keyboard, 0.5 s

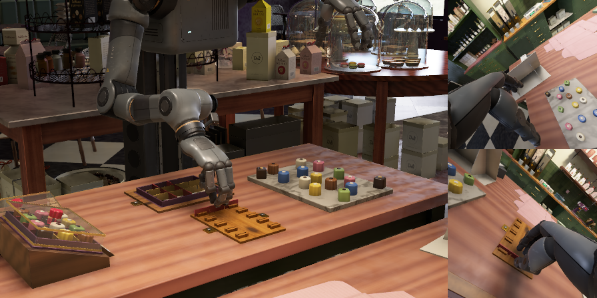R -18 472 1316, 6 99 -8, 57 -10 -82, 14, tips 17 32 124, 25 62 125, 6 62 124, -13 40 66. L 273 178 1582, 0 100 0, -72 0 70, 96, tips 17 13 122, 29 -106 123, 6 -107 125, -18 -107 121. Camera 506, 0 27 96, 100 1 0

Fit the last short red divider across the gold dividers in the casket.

R> f10 x14 thumb 0 10 0 index -2 -10 0 middle 0 -9 0
